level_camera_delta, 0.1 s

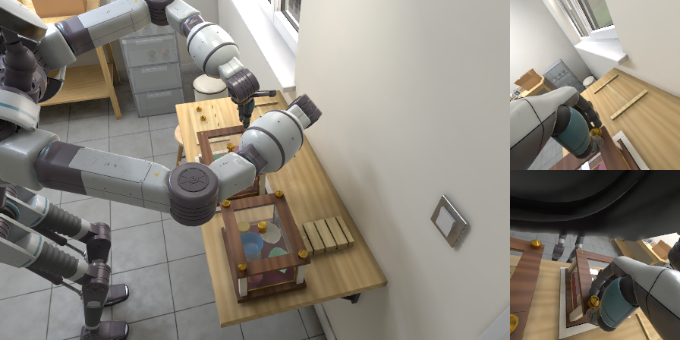R 35 899 964, 1 100 0, -95 1 32, 27, tips 21 35 153, 34 82 154, 9 82 154. L -28 887 1186, 0 100 -1, 14 -1 -99, 16, tips 21 -39 153, 33 -76 154, 9 -76 154. Base. Camera 1067, 1 70 72, 100 -1 0

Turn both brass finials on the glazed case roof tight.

R500500499500500500501t500499500i500500500m500500500 L500500499500500500485t501492498i499505499m500503499 B500500500
